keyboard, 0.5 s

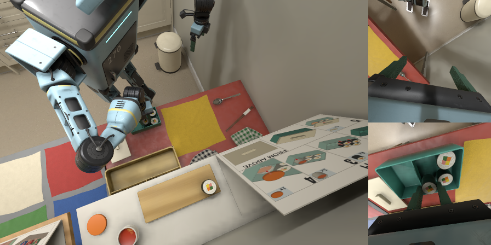R -167 899 318, 9 97 -23, 93 0 36, 35. L 99 732 701, 0 100 -1, 45 1 89, 110. Base. Camera 964, 4 94 33, 100 -4 0

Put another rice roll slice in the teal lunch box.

R> f13 x2
